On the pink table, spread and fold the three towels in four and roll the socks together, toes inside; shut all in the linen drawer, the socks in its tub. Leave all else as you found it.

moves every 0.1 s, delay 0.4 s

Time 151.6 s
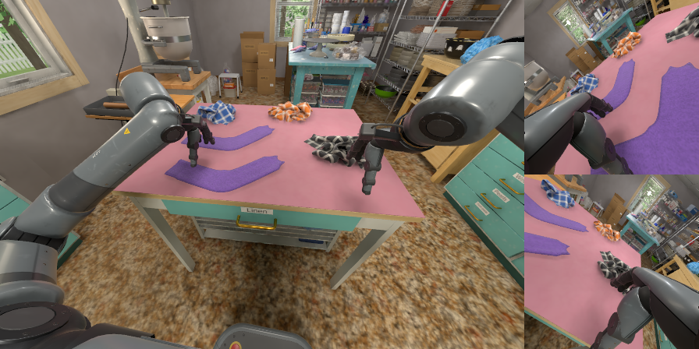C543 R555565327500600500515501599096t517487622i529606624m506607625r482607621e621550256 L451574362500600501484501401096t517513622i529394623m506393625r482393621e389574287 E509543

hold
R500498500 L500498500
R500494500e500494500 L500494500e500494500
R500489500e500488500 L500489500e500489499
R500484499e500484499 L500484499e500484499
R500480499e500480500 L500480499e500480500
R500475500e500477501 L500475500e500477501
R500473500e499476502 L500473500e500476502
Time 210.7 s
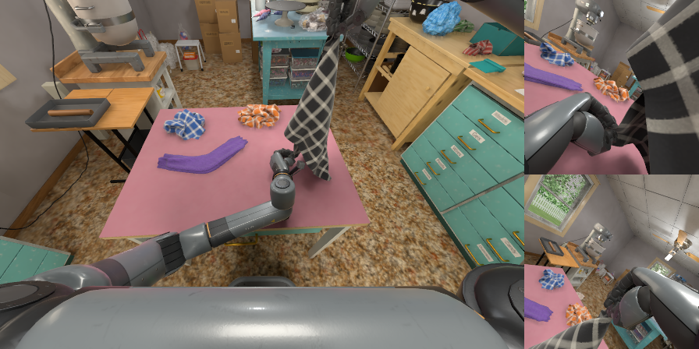C555 R534525361476591534447458574000t515546620i524553623m506556623r487551621e618530270 L526624366564541564571500429000t516454620i524444624m506444624r487448621e437611274 E500554

R502500500500499500500 L496498500500501501500
R505500501500497499500 L493498501500503503500
R509500502499495499500 L489496501500505505500
R512500503499494499500 L485493502500506506500
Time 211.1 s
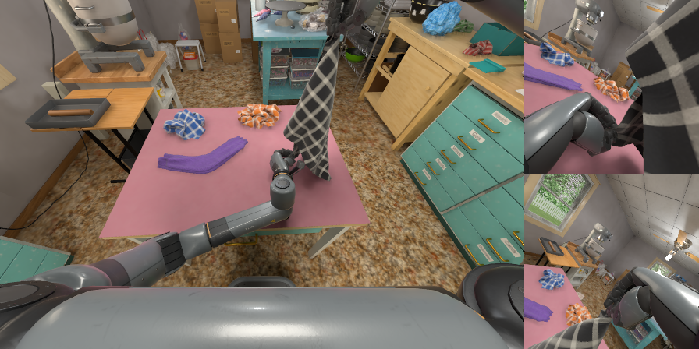C555 R534525361476591534447458574000t515546620i524553623m506556623r487551621e618530270 L526624366564541564571500429000t516454620i524444624m506444624r487448621e437611274 E500554

R514500503499493499500 L482492502499507507500e475493505
R515501503499492499500 L480490502499508508500t505477488
R516501503499492498500i499485493 L479488502499509508500
R517502504499492498500 L479487502499509508500
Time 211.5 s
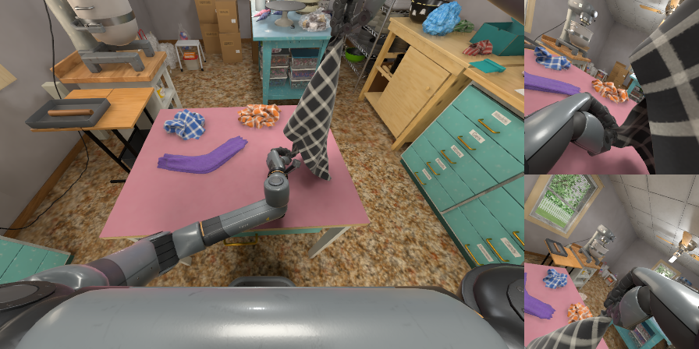C555 R538525362475591532442460571000t515546620i524553623m506557623r487551621e618530269 L521622367565546560566505425000t516454620i524444624m506444624r487448621e431610274 E500554

R518503504499492499500 L478486502500508509500i499518492
R519504504499492499500 L477485502500508509500r500501500e470481507
R520505504499492498500 L477483501499509508500
R520508504498493498500 L476481501499509508500
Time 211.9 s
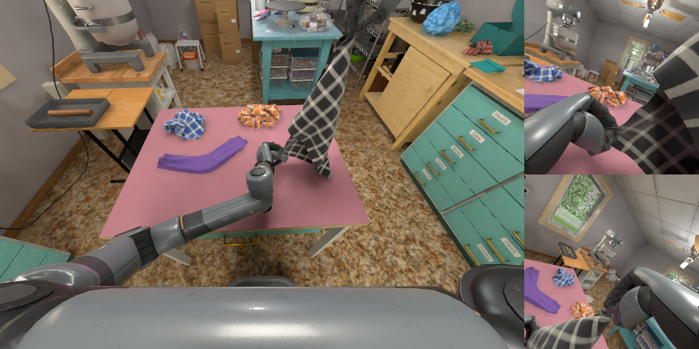C554 R545526364473592528433462564000t514546620i524553623m506557623r487551621e619532269 L512617367567555551554511417000t516454620i524444624m506444624r487448621e418605276 E500554

R520510504498493498500 L475480501499508509500m500510496
R520512504499492499500 L476479501499508509500
R519513504499492499500 L478478502499509508500e472467506
R518514505499492498500 L479477502499509508500t505477488i499518492m500510495e474464506
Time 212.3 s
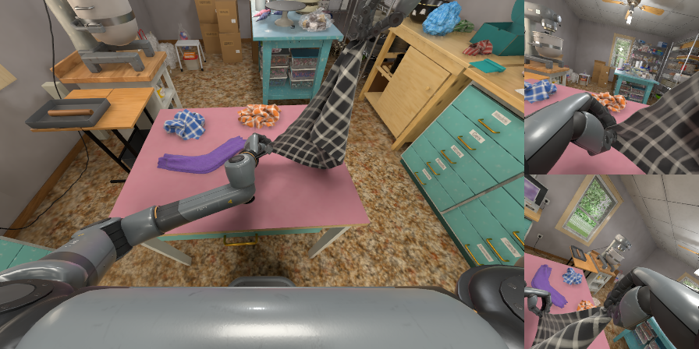C555 R554528365472593523425464556000t514546620i524552623m506557623r487551621e618534271 L502610368565564542541517410000t516454620i524445624m506444624r487449621e405596279 E500554

R516515505499492498500 L480476501499508508500e477464505
R514516504499492498500 L482474501499508508500
R514516504499493498500 L483473501500508508500
R513517504499493499500e497503507 L484472501500509508500
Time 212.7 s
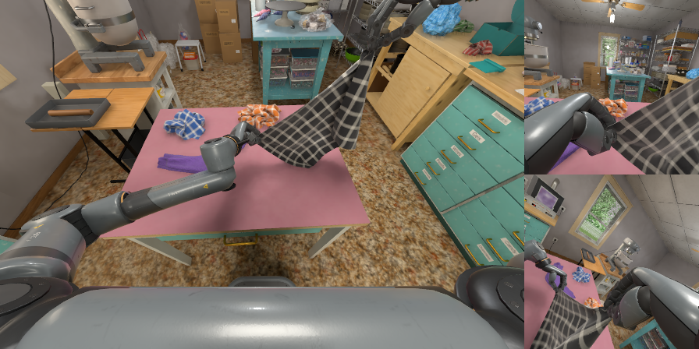C555 R562534367472594518418466547000t514546620i524552623m506557624r487551621e617537273 L492601368561572533527520406000t516454620i524445624m506444625r487449621e393582281 E500554

R511519504498492499500 L485471501499509509500i498519492
R510519504498492498500 L487472501499508509500
R506519504499492498500 L490473502499508508500m500511495r500501500
R503517504499492498500 L491473502499509508500t505476487
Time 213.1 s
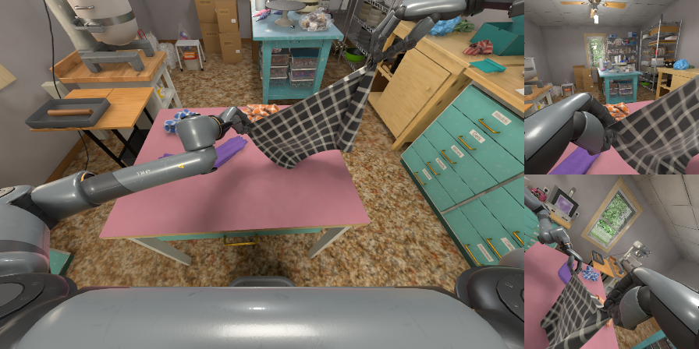C555 R569542369471595514413468537000t514546620i524552623m506557624r487551621e616541277 L484590368555580525512522403000t516454620i524445624m506444625r487449621e385567282 E500554

R503515504499492498500 L492474501499509509500
R502514503499492498500 L494474501499508509500
R501515503499493499500m500490496 L495475502499508509500
R501514504499493499500 L496477502499509508500
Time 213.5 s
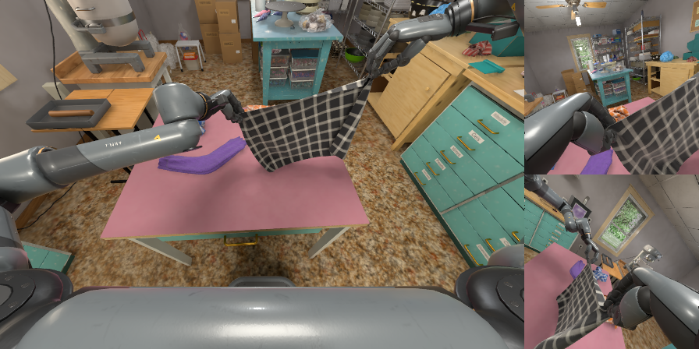C555 R572551371472596509408471526000t513546620i524552623m506557624r487551621e613544282 L479579368547587517496522402000t516454620i524445624m506444625r487450621e382552283 E500554

R501512504499493498500 L497479501500508507500
R500510502499494498500 L498482501500506506500
R499507501500495499500 L499487501499505505500
R500504501500497500500 L500491501500504504500
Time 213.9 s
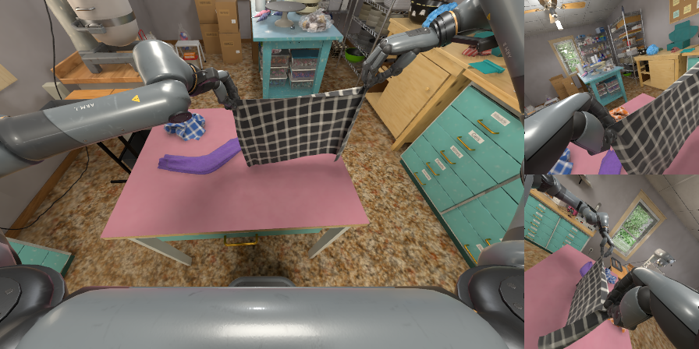C555 R572557373473596504405473516000t513546620i524552623m506557624r487551621e609546287 L477568369537592510480519404000t516454620i524445625m506444625r487450621e383542284 E500554

L500495500
R500501500
hold
hold
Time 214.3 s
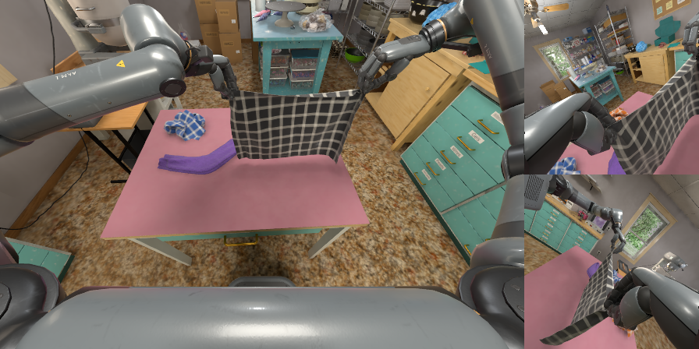C555 R572561373475597502404475509000t513546620i524552623m506557624r487551621e607547290 L476562369530595508471517406000t516454620i524445625m506444625r487450621e384539286 E500554

R500500500500499500500
hold
hold
hold
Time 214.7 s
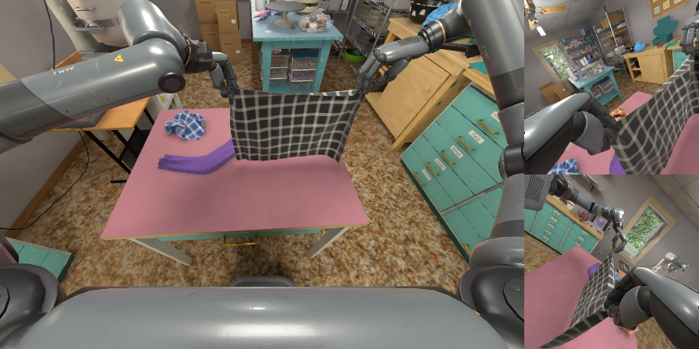C555 R572561374475597502404475509000t513546620i524552623m506557624r487551621e607547290 L476562369530595508471517406000t516454620i524445625m506444625r487450621e384538286 E500554

hold
hold
hold
hold
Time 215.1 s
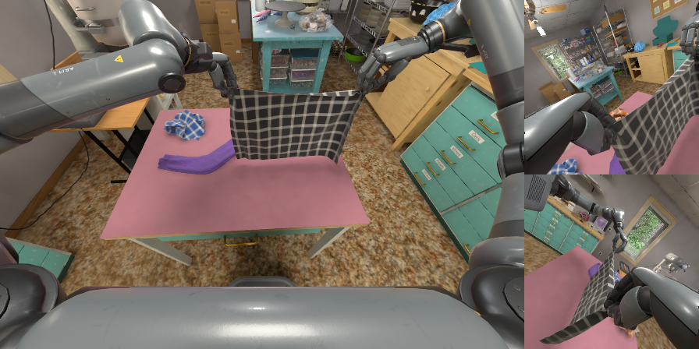C555 R572561374475597501404475508000t513546620i524552623m506557624r487551621e606547291 L476562369530595508471517406000t516454620i524445625m506444625r487450621e384538286 E500554

hold
hold
R501499496 L501499496498501499500
R502498491500500499500 L502499492497503499500
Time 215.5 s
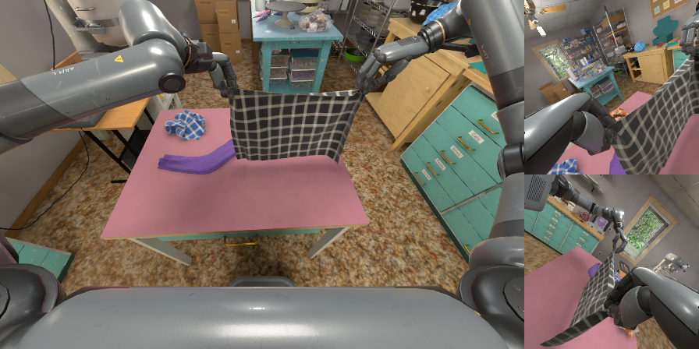C555 R572561374475597501404475508000t513546620i524552623m506557624r487551621e606547291 L476562369530595508471517406000t516454620i524445625m506444625r487450621e384538286 E500554

R503498487 L502498488495505498500
R504497483500499499500 L502497484494507497500
R505498479500498499500 L502497481493508497500
R505498477500498499500 L503498478492509497500
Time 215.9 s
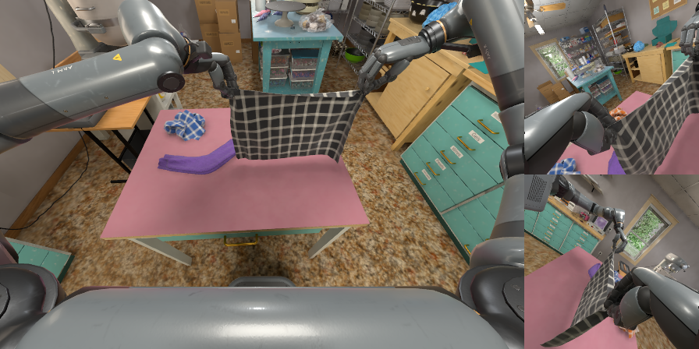C555 R573561372475597501403475508000t513546620i524552623m506557624r487551621e608547289 L477562367531595505469515406000t515453620i524445625m506444625r487450621e384538286 E500554

R505498475499498499500i499486493 L504498476491509497500
R506498474499498498500 L503499476491509497500
R505498473500498498500 L503499475491508496500
R504498472500498498500t508523488e513489474 L503499473492508496500
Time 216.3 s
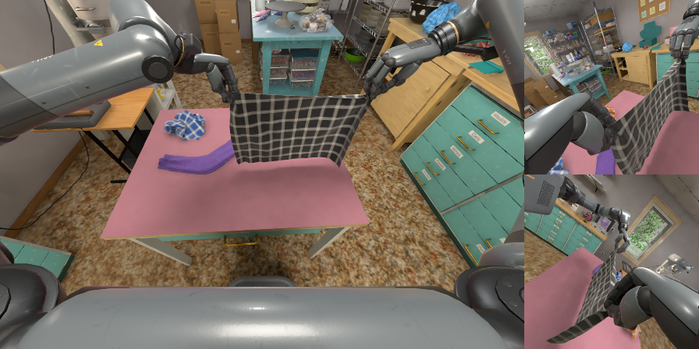C555 R575560363477597501403477506000t513547620i524552623m506557624r487551621e613547282 L478561358535593491459507409000t515453620i524446625m506444625r487450621e382537283 E500554

R504498471499498498500m500489495 L503499472492508497500
R504498470499497498500 L502500472492508497500
R504499471500497498500r500499500 L502500472493507497500
R504500471500498498500 L502500472494506498500e495496490
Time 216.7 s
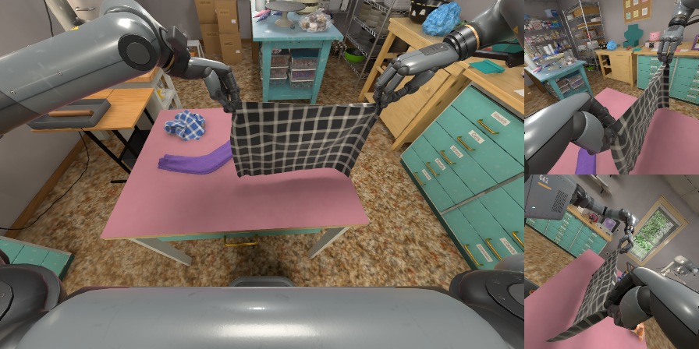C555 R577560351480598500402480503000t513547620i524552623m506558625r487551621e619545271 L480561346537589475447498415000t515453620i524446624m506443625r487450621e381537280 E500554

R503500470500498498500 L501501471495505498500e495494488
R502500470500497497500 L501501471495505498500e495495488
R502500470500497497500 L501502471496504499500e495495487
R501501471499496497500e480435470 L501503472496504499500m500512494e495495486
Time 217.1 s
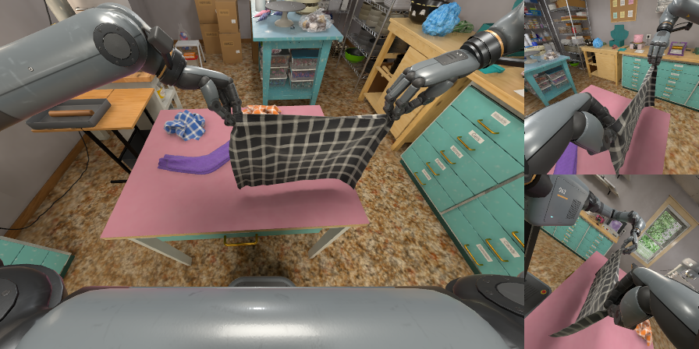C555 R579560338483599500401483500000t513547620i524552623m506558625r487551621e623538258 L481561333537584462438492422000t515453620i524446624m506443625r487450621e379536276 E500554

R500503472499496497500e479447475 L500504472496504498500
R501504472500498498500e487472475 L500505474496504498500
R503506473501498498500e493488474 L501508475497503499500t506477488
R504511476500498498500e496496479 L502511477497503499500
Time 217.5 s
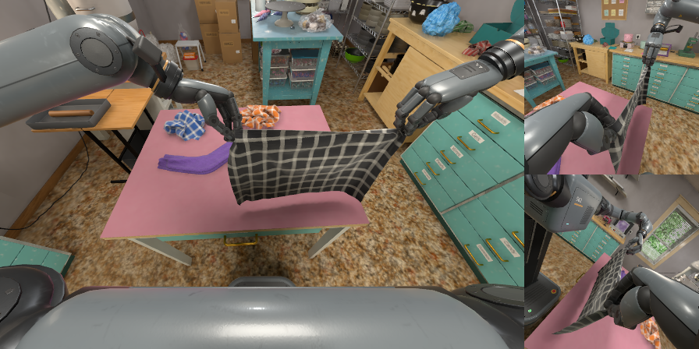C554 R579560325488599499401488495000t513547620i524552623m506558625r487550621e619516244 L481561320536581454433488426000t515453620i524446624m506443625r487450621e376533271 E500554

R502516491e503506494 L501517491
R500520509500499499500t508523488 L499521509i498519491
R500523521 L498523521
R500523523 L498523523
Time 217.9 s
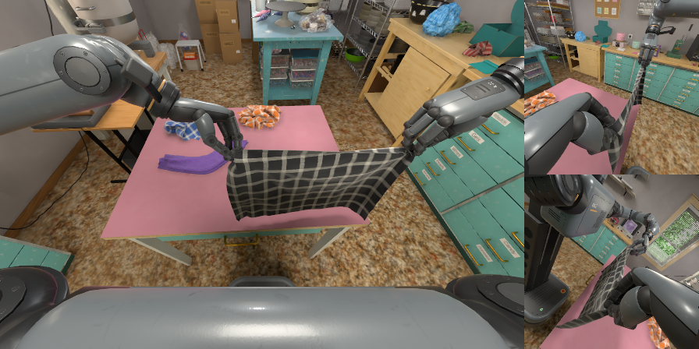C554 R580564313491600499401491492000t513547620i524552623m506558625r487550621e614508234 L482565309536578448429486431000t515452620i524446625m506443625r487450621e374531264 E500554

R500522521i499485493 L499522521
R500521519 L499521520
R500520519 L498522520501499501500
R499520521 L498522521501498502500
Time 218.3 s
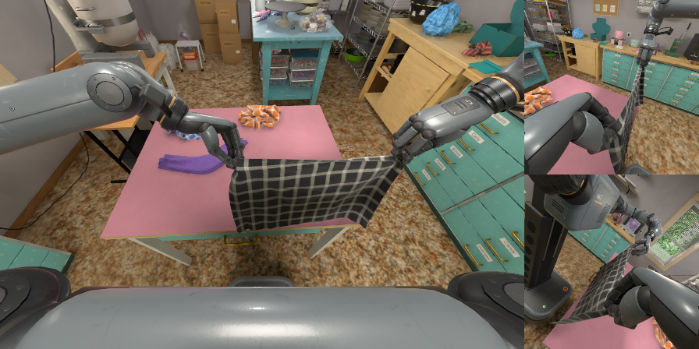C555 R579573319492600498401492491000t513548620i524552623m506558625r487550621e619515240 L482574315536577447429486431000t515452620i524446625m506443625r487450621e375537268 E500554

R499521521500501500500 L498522521502498502500
R500522521 L498521521503496502500
R500521520 L498521520503495503500
R499520520501501499500 L498520520504494504500
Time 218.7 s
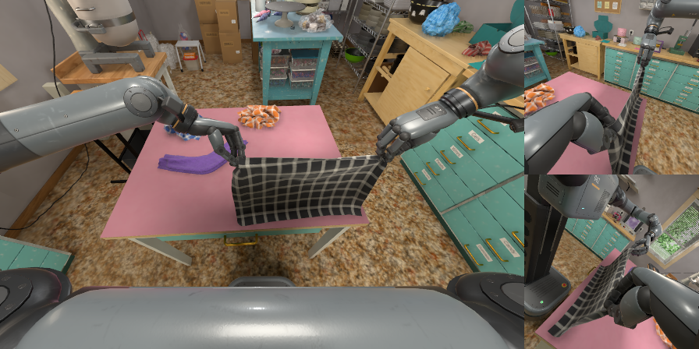C554 R579582329492600498401492490000t513547620i524552623m506558625r487550621e622525250 L481584324536578448430486430000t515452620i524445625m506443625r487450621e377544275 E500554

R499520521501502499500 L498520521505493505500
R500520521 L498520521505492505500
R500520521500501500500 L499520521505491506500
R500519521500502500500 L498520520506490506500e504502506
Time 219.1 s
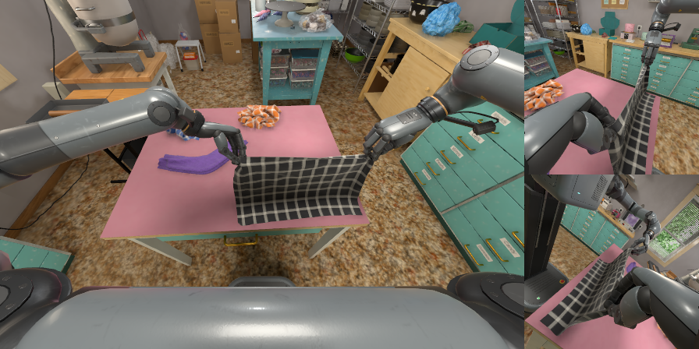C555 R579592338492600498401492492000t513547620i524552623m506558625r487550621e622536259 L481593333536581454435486425000t515452620i524445625m506443625r487450621e379548278 E500554

R499519520 L498518520507490506500e504505505
R499517519 L499516519506490506500e505509506
R499515516501501499500 L499515516506490506500e505508506
R500513514501502499500 L499512514506492505500e504509504
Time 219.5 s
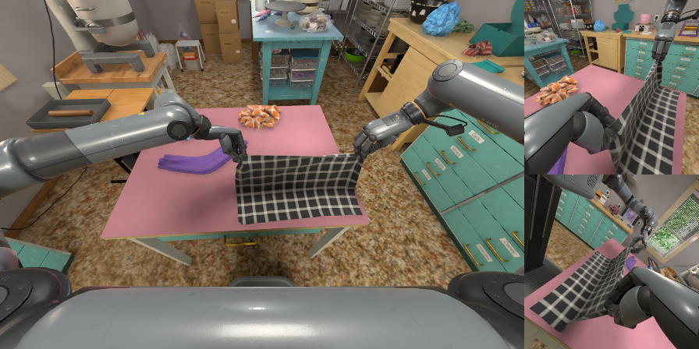C555 R578601347491600498401491494000t513547620i524552623m506558625r487550621e620544267 L480602343534587464447487416000t515452620i524445625m506443625r487450621e381551281 E500554

R500508511 L500508510504494504500e503508503
R500505507 L500507506502495503500e503505503
R500503503 L499504504
L499501502501499500500
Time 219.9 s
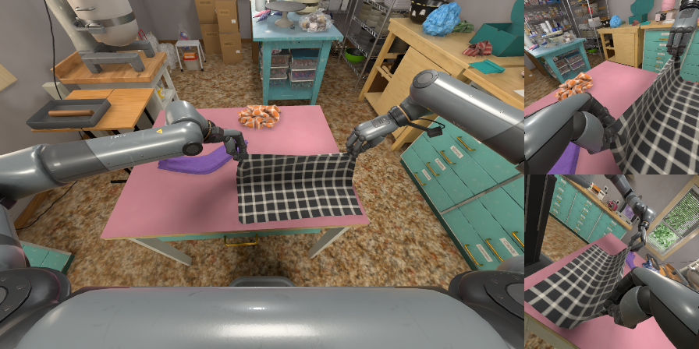C555 R578608355492600499400492495000t513548620i524552623m506558625r487550621e617550274 L480609351530592477459490409000t515453620i524446625m506443625r487450621e383555284 E500554

L499500500501500500500
hold
hold
R500502503500501501500 L500502503501499500500
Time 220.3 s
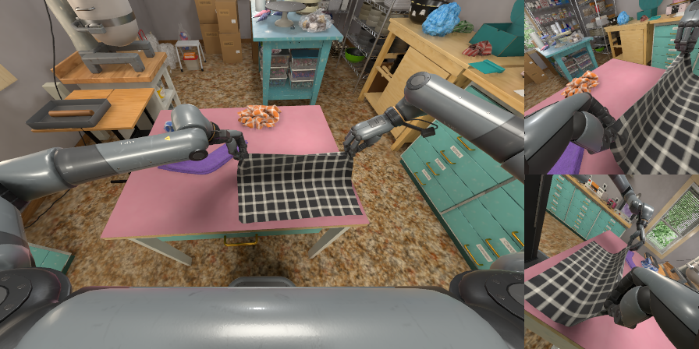C555 R578610357492600499400492496000t513548620i524552623m506558625r487550621e616552276 L480611353529593480464491407000t515453620i524446625m506443625r487450621e384556285 E500554

R500505506 L500504506502497501500
R499508510500502501500 L499508509502495501500
R500510513500502501500 L499510512503494501500
R499512515500503501500 L500512514503493502500
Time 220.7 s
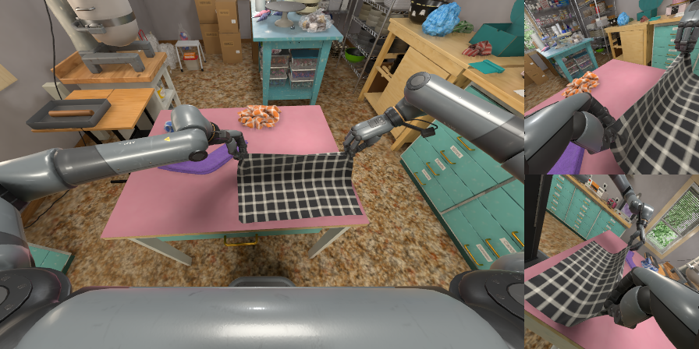C554 R578610358491600499400491496000t513548620i524552623m506558625r487550621e616552276 L480611353529594481464492407000t515453620i524446625m506443625r487450621e384557285 E500554

R499513516500503501500 L500513515503492502500
R499514516500503501500 L500513515504492502500r500501500
R499514515500504502500 L500514515504493502500
R499514515501505502500 L500514515503493503500
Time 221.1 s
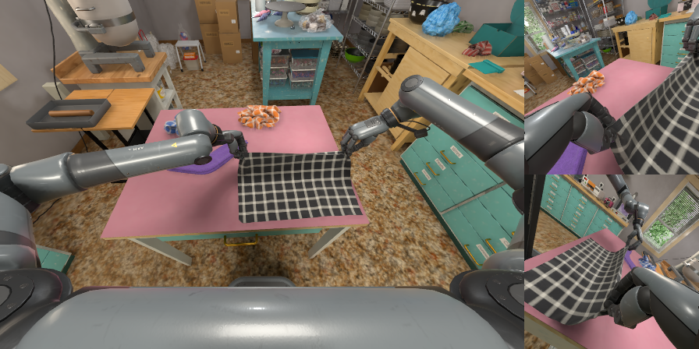C555 R577614363490599499401490499000t513548620i524552623m506558625r487550621e613556281 L480615359528595487473495404000t515453620i524446625m506443625r487450621e387561286 E500554

R499514516501505501500 L500515515502493503500
R500515515500504501500 L500515514502494503500
R500516514500504501500 L499515514502494503500
R499516514501505501500 L499515515501494503500
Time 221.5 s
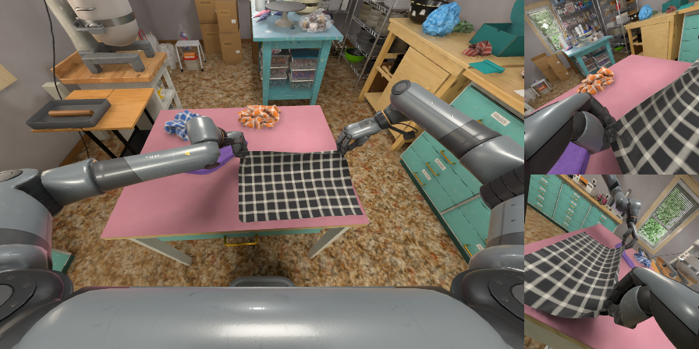C555 R577621370487599500401487505000t513548620i524552623m506558625r487550621e608560286 L480621366526596495484499401000t515453620i524446625m506443625r487451621e391567289 E500554

R499515514501506501500 L499516514500494503500
R500514513501506501500 L500514513500495503500
R500512511501505500500 L500512510500496503500
R500509508500504500500 L499508508500497503500
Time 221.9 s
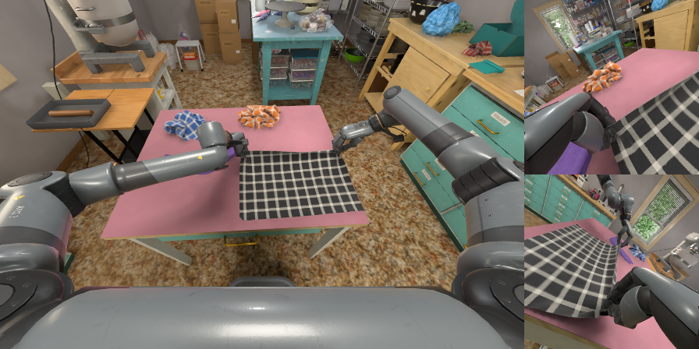C555 R576628377485599501402485512000t513548620i524552623m506558625r487550621e601564292 L479628373522598499493500400000t515453620i524446624m506443625r487451621e396572292 E500554

R500506505500503500500 L499505505e505499505
L499503502
L500501500
R501500500
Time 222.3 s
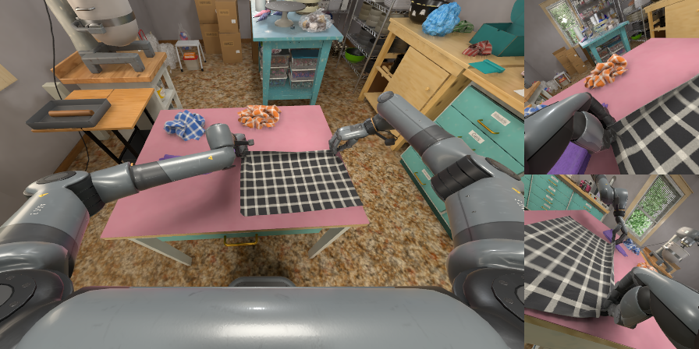C555 R576633382484599502403483519000t513548620i524552623m506558625r487550621e596567296 L479634377518598499500499400000t515453620i524446624m506444625r487451621e401575294 E500554

hold
hold
hold
hold
Rt507519490i499487494m500489495r500501500 Lt505480490i499516493m500510495r500499500
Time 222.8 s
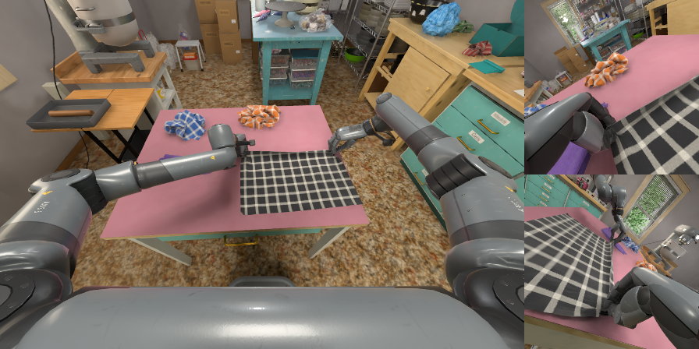C554 R576634383484599503403483520000t513548620i524552623m506558625r487550621e595567297 L479635378518598499500499400000t515453620i524446624m506444625r487451621e402574295 E500554

Rt505506497i500496498m500494497r500504500 Lt504494497i499507496m500505497r500495500
Rt504492503i500504501m500499499r499508500 Lt502508502i500498499m500499499r499492500
Rt504487503i501507501m500501499r499508500 Lt502513503i500495500m500498499r499492500
Rt504487503i501507501 Lt502514504m500498500r499494500
Rt502493502i500503501m500500501r500501500 Lt501508502
Rt500494501i500505501m500504501r500504500 Lt500506500i500495500m500495500r499494500
